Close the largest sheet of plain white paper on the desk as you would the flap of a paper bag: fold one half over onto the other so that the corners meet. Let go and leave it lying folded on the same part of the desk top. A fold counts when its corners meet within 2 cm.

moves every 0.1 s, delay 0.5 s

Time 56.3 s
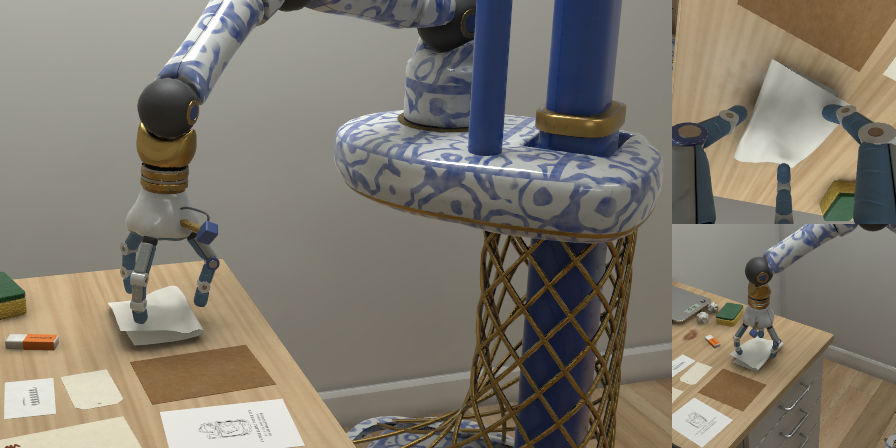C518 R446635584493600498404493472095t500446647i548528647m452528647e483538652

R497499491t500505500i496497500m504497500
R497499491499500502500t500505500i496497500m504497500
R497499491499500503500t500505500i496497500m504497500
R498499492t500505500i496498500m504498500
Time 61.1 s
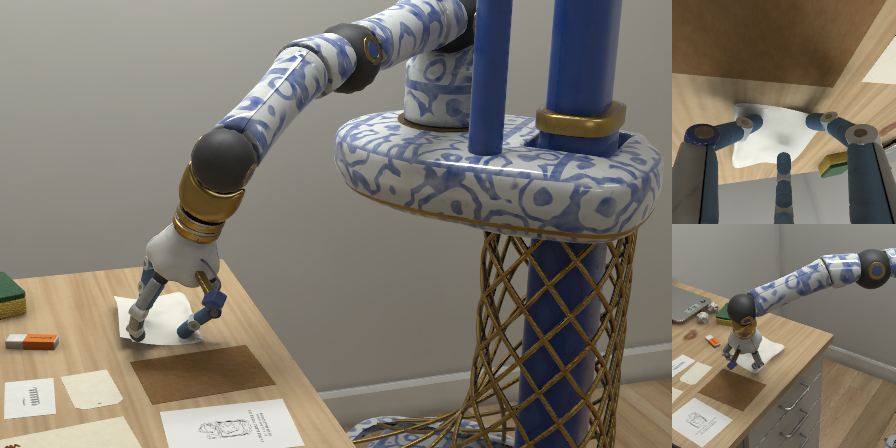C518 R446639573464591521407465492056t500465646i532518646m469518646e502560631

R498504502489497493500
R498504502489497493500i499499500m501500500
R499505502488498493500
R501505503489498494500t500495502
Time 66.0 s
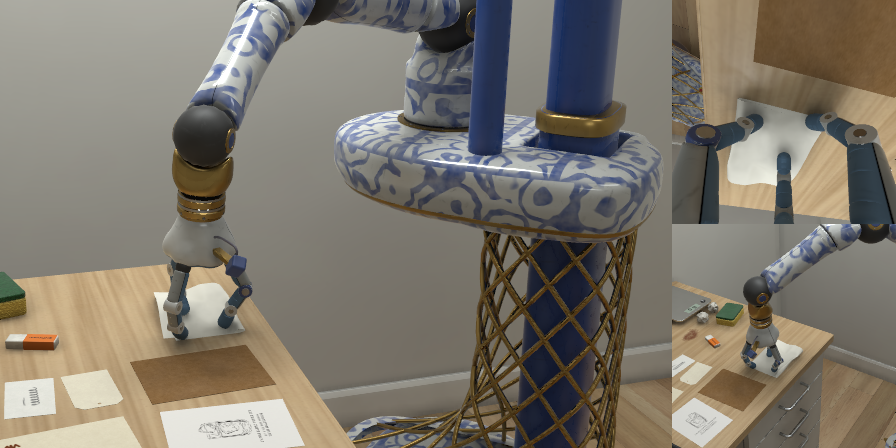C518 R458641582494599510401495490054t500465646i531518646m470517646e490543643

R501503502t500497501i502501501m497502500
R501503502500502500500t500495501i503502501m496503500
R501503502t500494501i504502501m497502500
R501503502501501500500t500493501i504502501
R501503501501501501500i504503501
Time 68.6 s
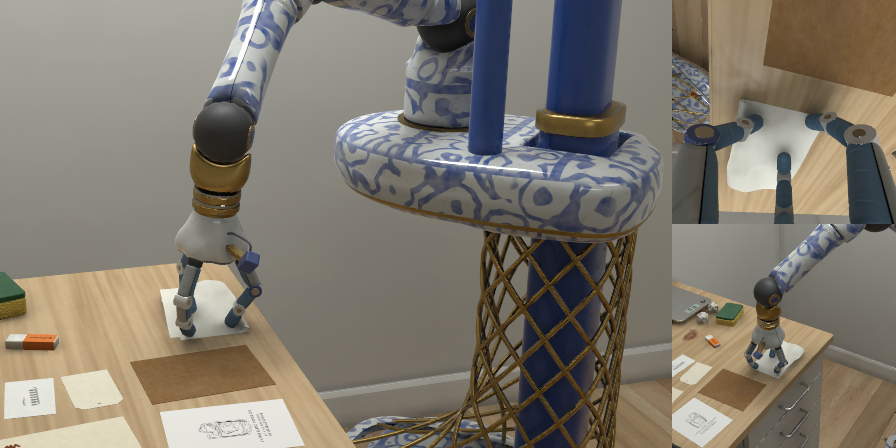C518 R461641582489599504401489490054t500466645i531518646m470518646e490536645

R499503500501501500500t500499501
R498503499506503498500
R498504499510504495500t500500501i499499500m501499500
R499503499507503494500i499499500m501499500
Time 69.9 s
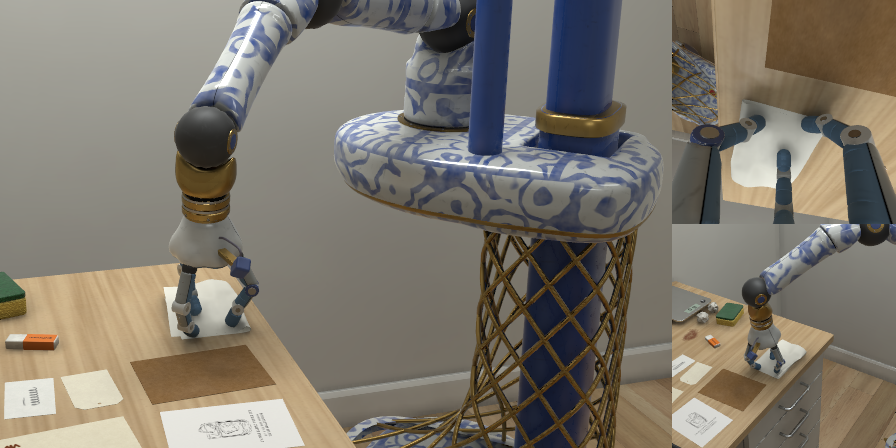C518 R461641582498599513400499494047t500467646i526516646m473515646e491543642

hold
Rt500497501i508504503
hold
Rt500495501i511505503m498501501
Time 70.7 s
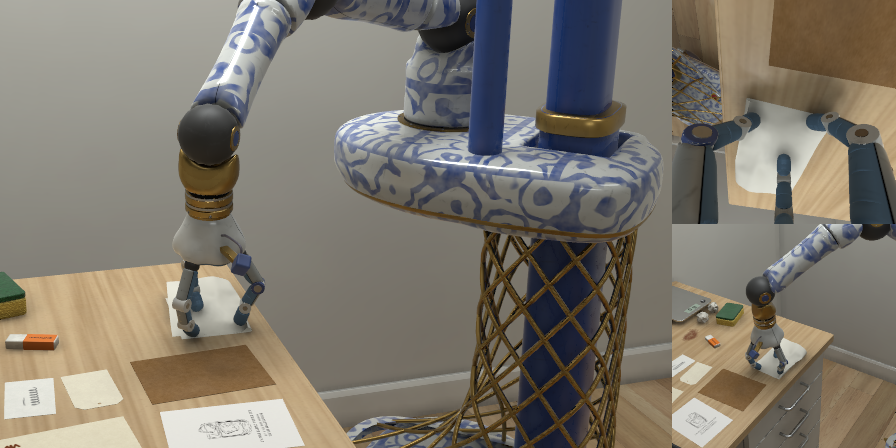C518 R462641584498599511400499497060t500461646i532519645m467519646e490541644

R501504501t500494500i516508501m497502500
R501503501501501499500i516508501
hold
Rt500499500
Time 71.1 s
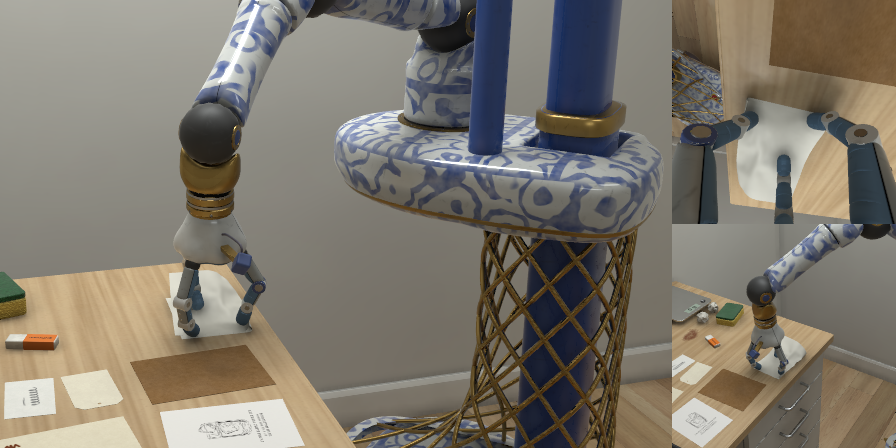C518 R462641584498599511400498498064t500459647i533519646m465520646e490540644

Rt500501500i501500501m502499500
Rt500502500i497498500
R500504500i496498500
Rt500502500i496498500
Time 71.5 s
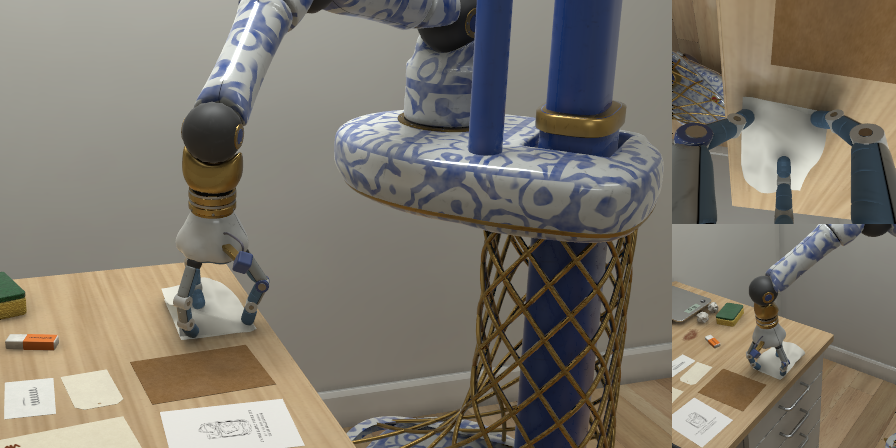C518 R463641585498599510400498500073t500453647i538522646m463521646e490539645

Rm501499500
Rm502499500
Rt500502500i497498501
R501503501501500500500
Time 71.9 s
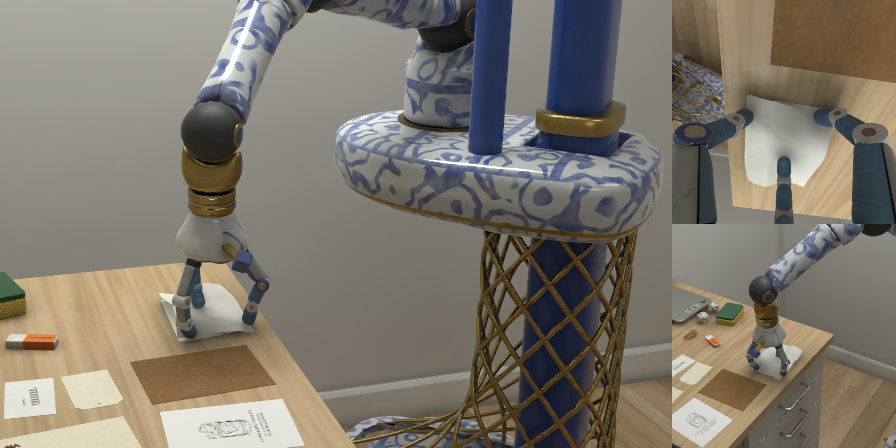C518 R463641584498600510400498500074t500453647i540523646m463521646e490539645

R501502501500500504500i496498501e501496501
R502501501499499508500i496498500
R502499501498499510500t500502500m502499500
R501499501497500511500i498499500
R500500500498500507500
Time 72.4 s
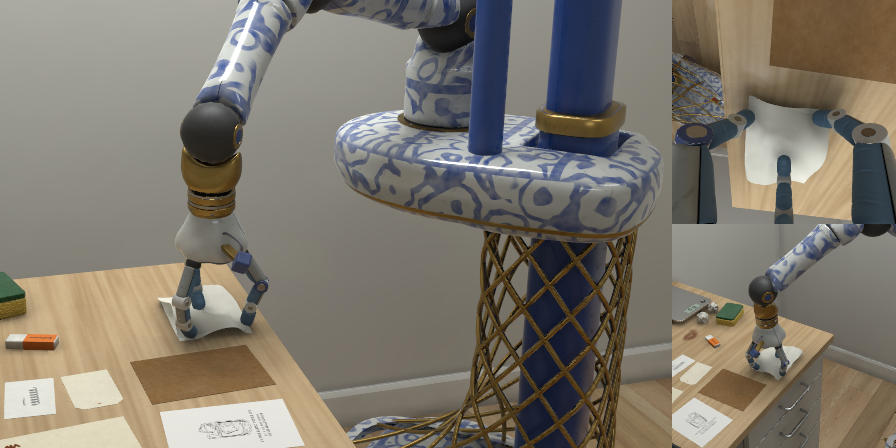C518 R463641584498600510400498500071t500455647i539522646m465520646e490539645

R499502500
hold
hold
R498496500
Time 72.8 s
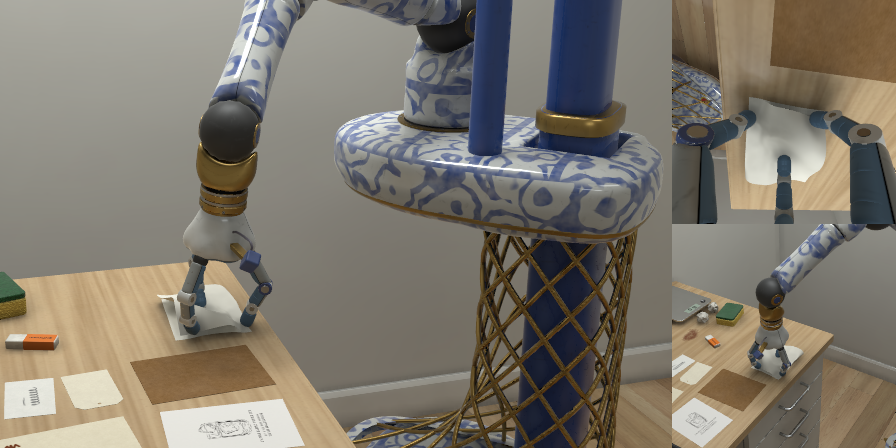C518 R463640584489599506401489500067t500456646i535520646m465520647e491533645

R498490500501499500500t500503500i498499500m502498500
R500489503500497498500t500506499i493496498m507496498
R501492508500494496500t500510498i488493497m512493497
R501492512500490494500t500516496i481489493m519489493
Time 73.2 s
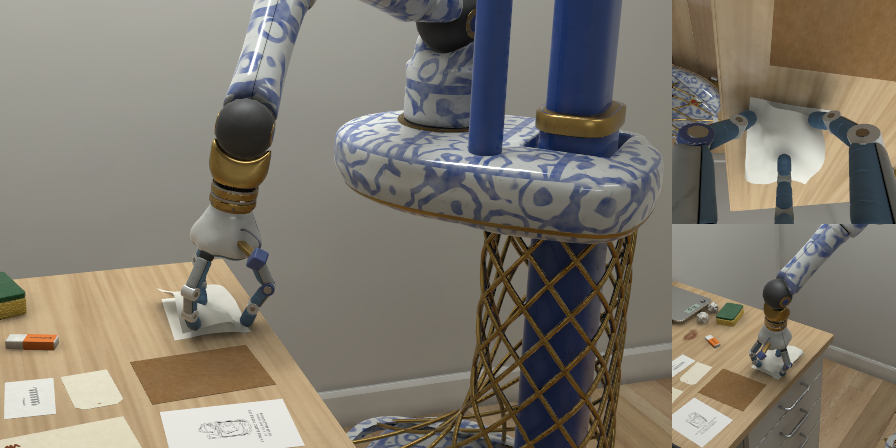C518 R464640585484599504401484500065t500457646i534520647m467520647e493530645

R502491513500488492500t500500501i501501502m498501502
R503491514499487491500t500498502i507504503
R502492514499487492500t500498503i508504504m492505504
R501493512500490493500t500502501i502501501
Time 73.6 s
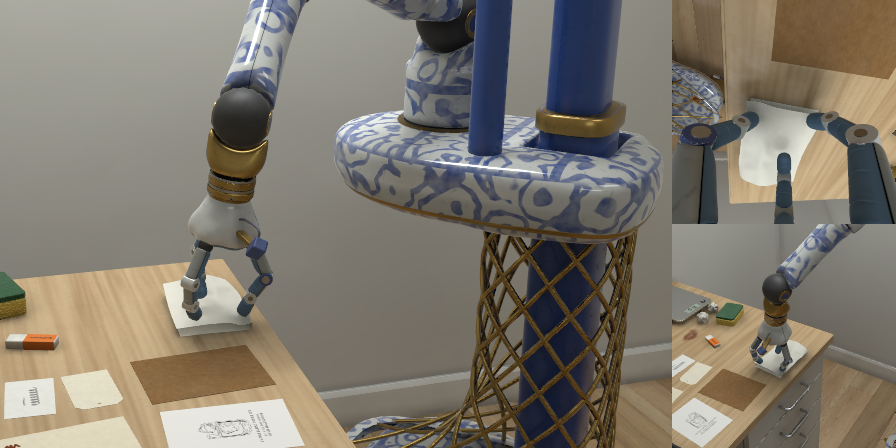C518 R463636586486599503401486497056t500461646i531518646m470517646e493528647

R502495510500492494500
hold
R500499501500499499500
hold
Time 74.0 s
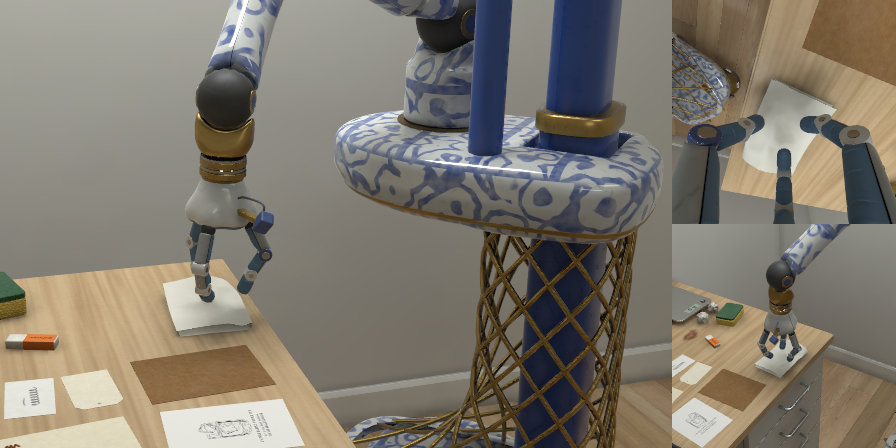C518 R464633591497600501402497478048t500466646i527516646m473516646e487525655

hold
R507504511501502498500t500501500i499500500m501499500
R514507521501503497500
R516508524501503497500
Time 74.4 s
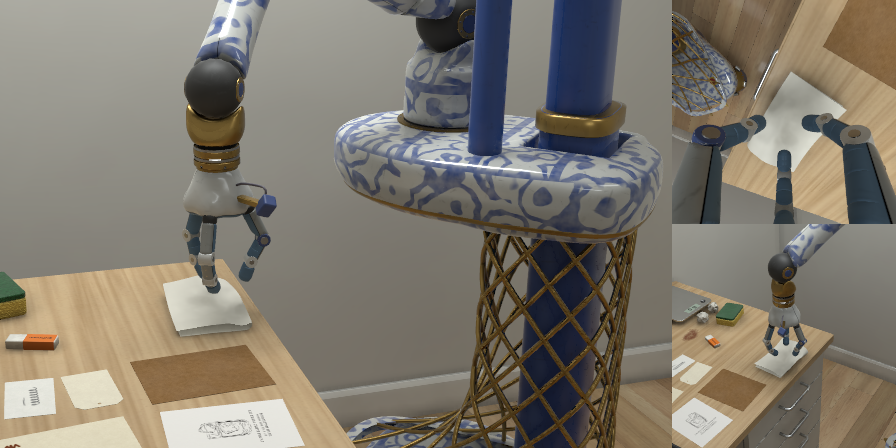C518 R465631595503600501405503469048t500468647i528516646m473516647e484524660

R515509523501503497500
R511511514501502497500
R506513505501501497500e493510502
R502514501
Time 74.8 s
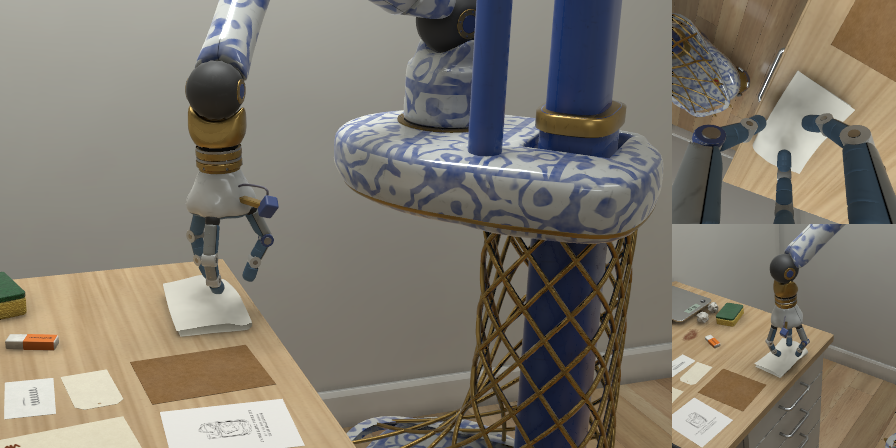C518 R467632598505600502405505471047t500469647i527516646m473516647e484524661

R500512501
R501510500
R500508500
R500505500
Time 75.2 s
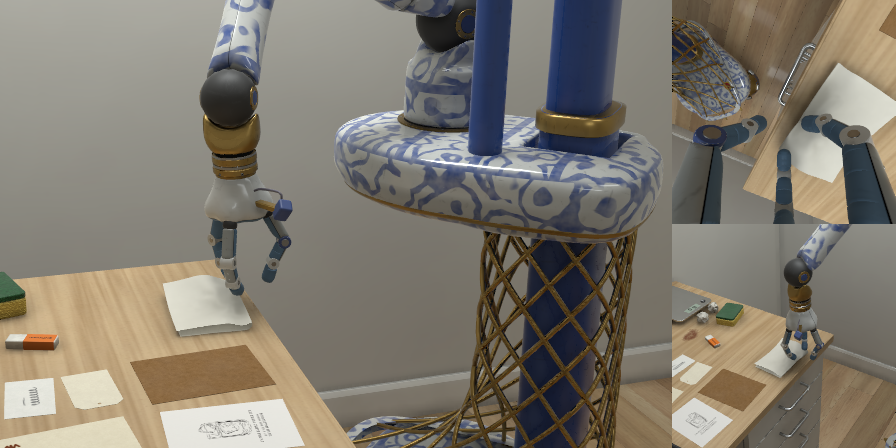C518 R473637606509600503404509474046t500469647i527516646m474515647e483521664

hold
hold
Ri501502502m500502501
hold
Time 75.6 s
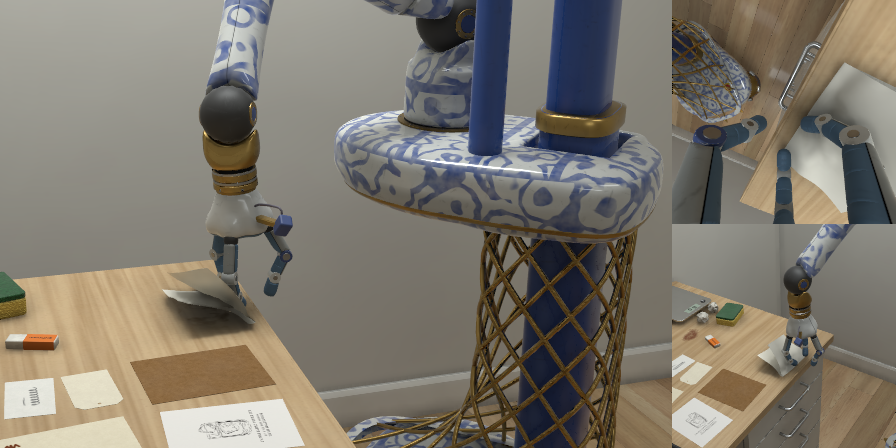C518 R473641606510599503404510474045t500469647i526515646m474515646e481525664

R500504500i502502502
R496505498m500503501
R490504494
R484504489500499499500i503505502
R481503487m500505502
R480503486500499500500i504507503m500506502
R480503486500499500500i505507503
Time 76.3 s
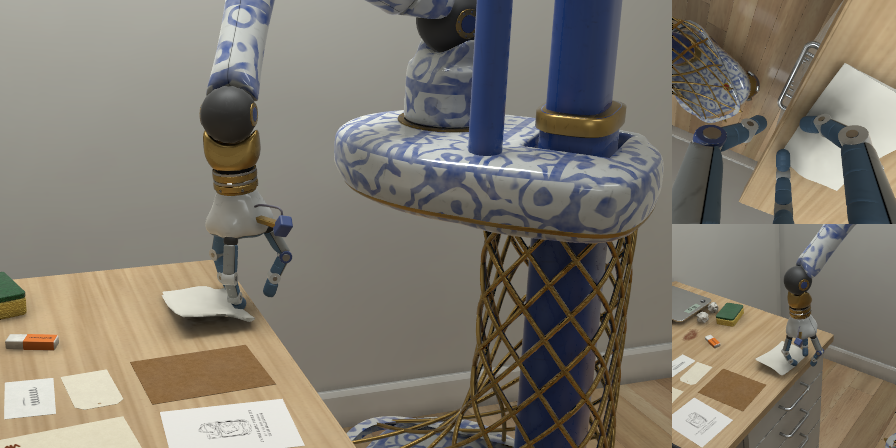C518 R473641606509600503404510474044t500469647i525514646m473514646e481525663

R483503488m499506501
R487504492i505506502
R492504495
Ri506507502
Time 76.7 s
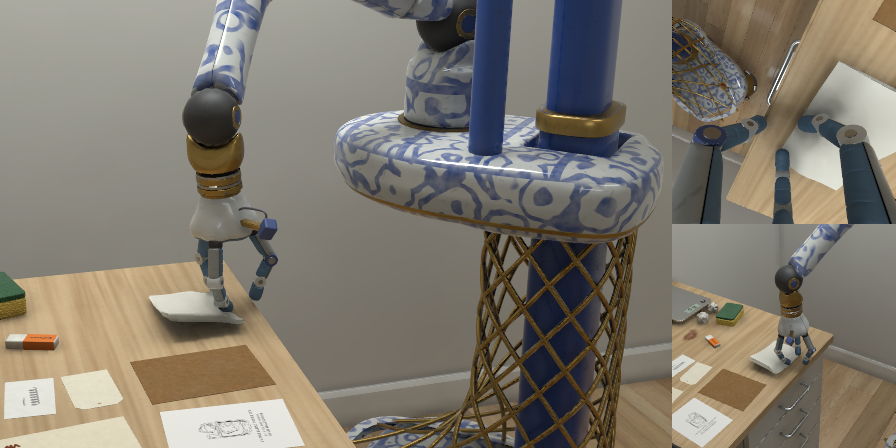C518 R467641602510599503404510474043t500469647i525513646m474513646e480530662

hold
hold
Rm498503501
Ri507507502
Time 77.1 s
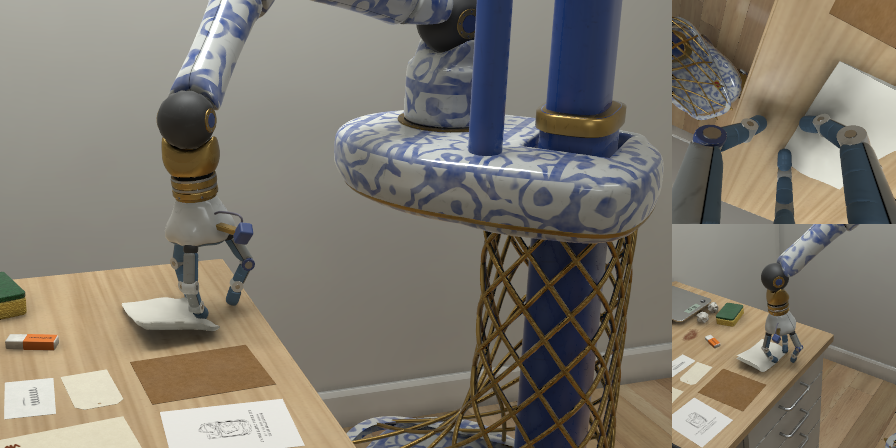C518 R460641596510599503404510473044t500469647i525514647m474516647e479536659

hold
R500500500
R500495500
R501488500i506505501
R503481501500500501500i501499500m500498500
R503479501499500502500i496496499
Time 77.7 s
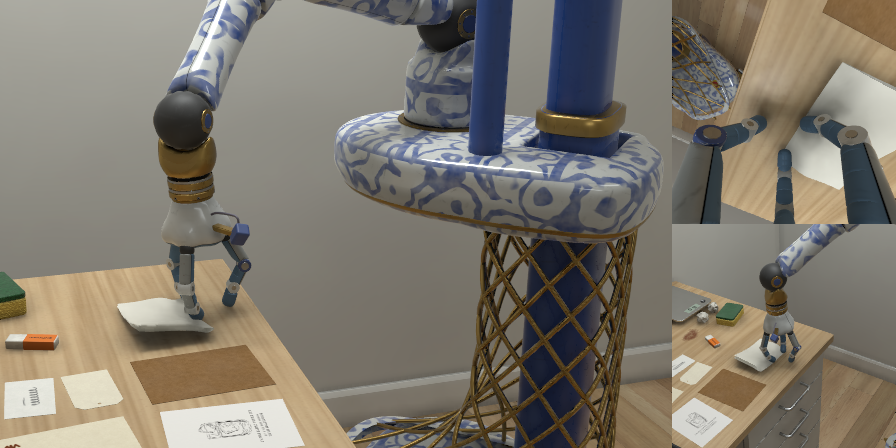C518 R459641596510599503404510473045t500469647i525515647m474516647e479536658

R503479501499500502500i495495498m501497499
R503484501500500502500
Ri498498499
R500499500
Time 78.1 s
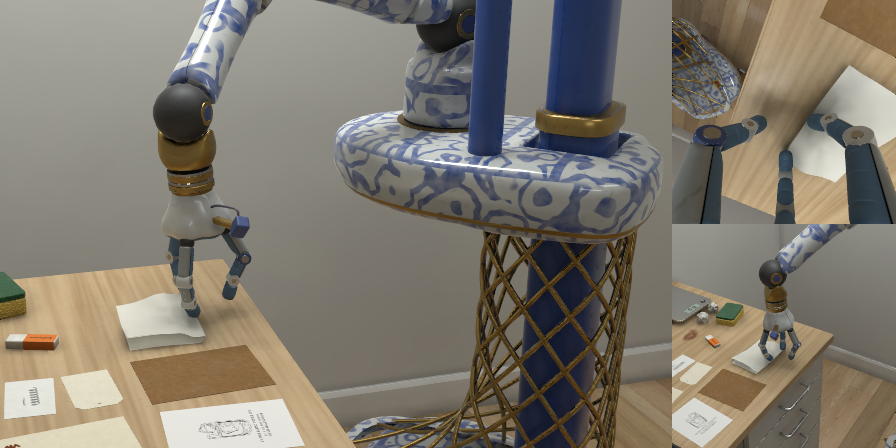C518 R460638596510599503404510473052t500469647i532521648m472519647e480534659

hold
hold
R503496501t500494500i505502500m495503500
R506490502t500488500i510505500m490506500
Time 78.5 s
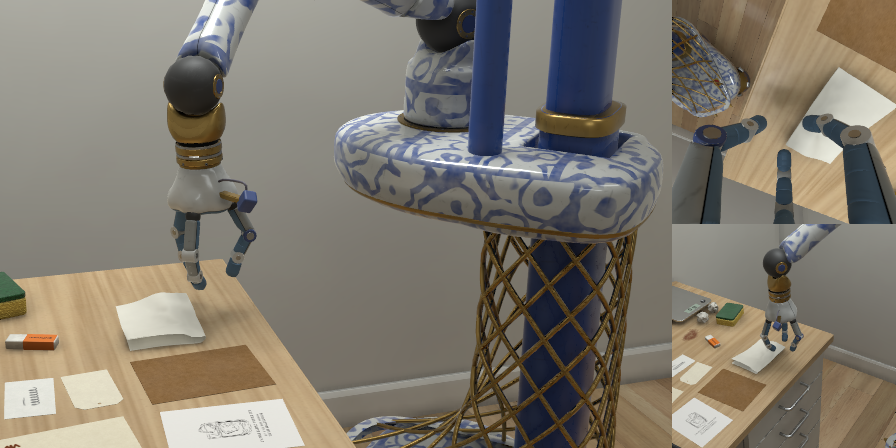C518 R461630596506600502404506473047t500469647i527516646m473516647e482526661

R510483503500500501500t500484500i514508500m486508500
R513478504500500502500t500483500i516509500m484509500e507479509
R515475505499500502500t500486500i513508500m487507500
R516474505499500502500i508505500
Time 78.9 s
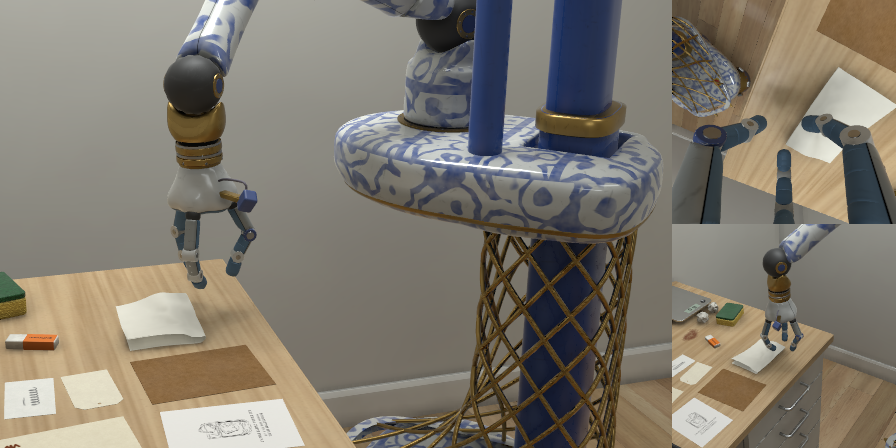C518 R461630596506600502404507473046t500469647i527516646m473515647e482526661

R516474504500500502500
R515474504500500502500
R513478504
R511482504500500501500
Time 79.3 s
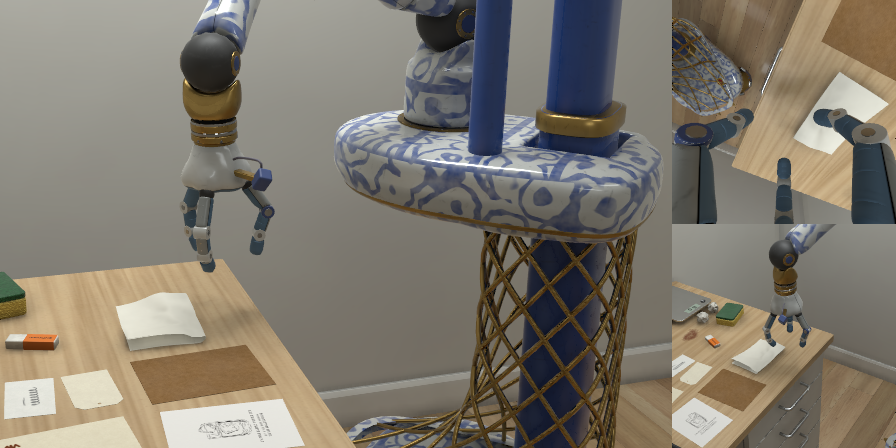C518 R465622598504600502404504473082t500450647i542524647m458524647e484519663

R507489502
hold
R500499500
hold
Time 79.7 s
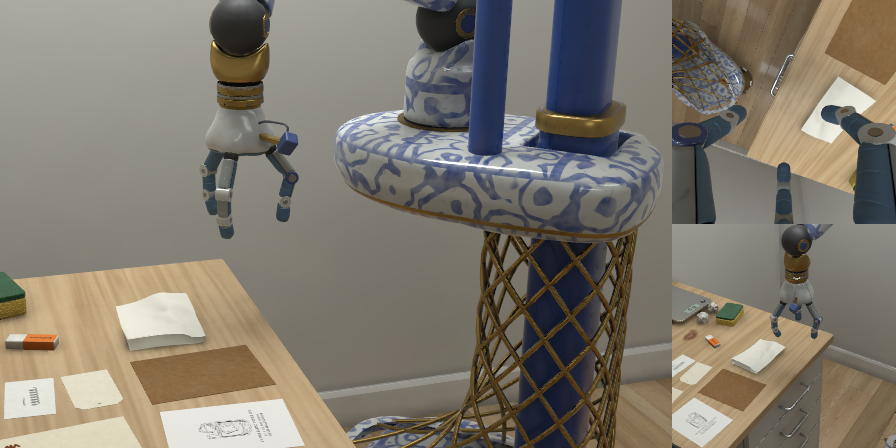C518 R472610600500600500404500472094t500445647i548528647m453527647e490508668

hold
hold
hold
hold
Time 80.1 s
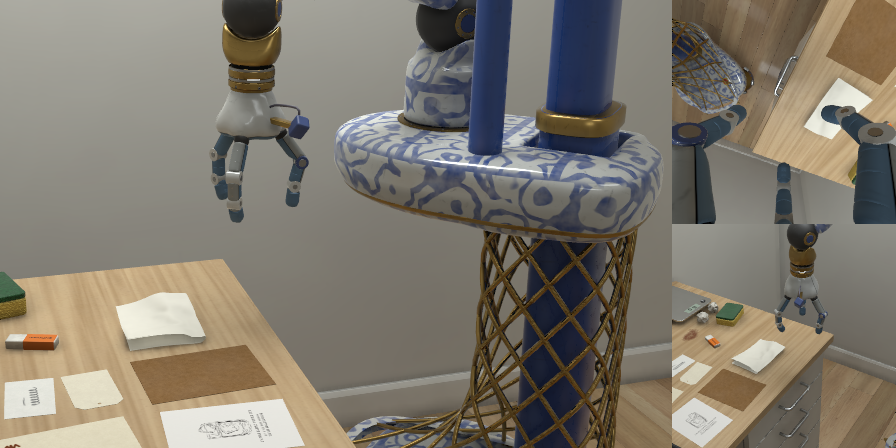C518 R474607601500600500404500473094t500444647i548528647m453527647e493504670

hold
hold
hold
hold
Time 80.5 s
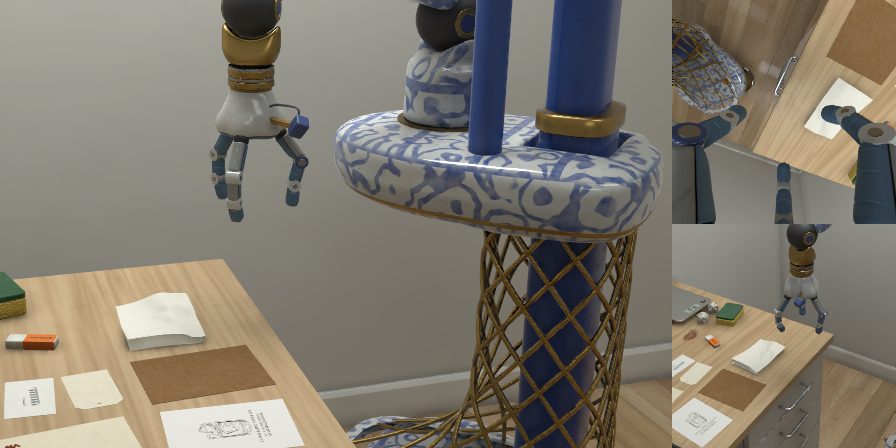C518 R474606601500600500404500473094t500444647i548528647m453527647e493504670

hold
hold
hold
hold
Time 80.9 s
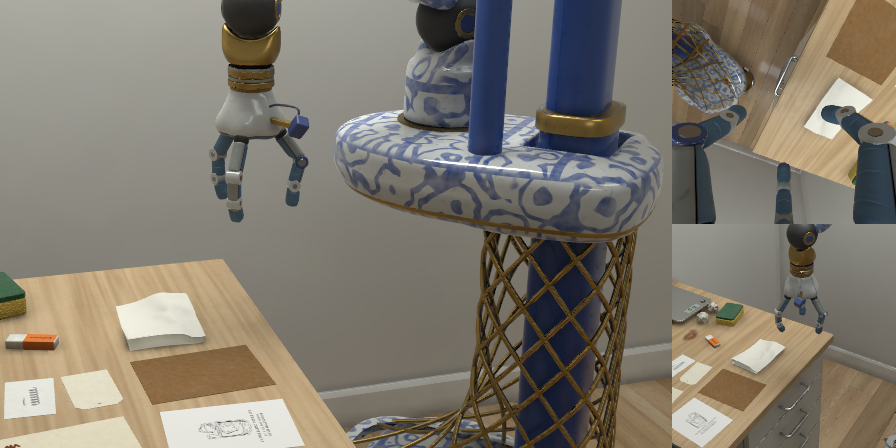C518 R474606601500600500404500473094t500444647i548528647m453527647e493504670

done
